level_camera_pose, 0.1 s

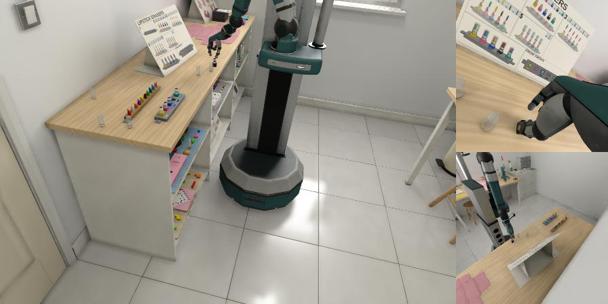R -40 649 1713, -7 99 -9, -77 0 63, 16, tips 15 25 124, 15 69 125, 6 44 74. Base. Camera 1526, 4 62 79, 100 -6 0
R490662678493599491423500563016t500500500i500500500m500500500 B500500500

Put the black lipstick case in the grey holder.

R492665683493599492426500567016t500499500
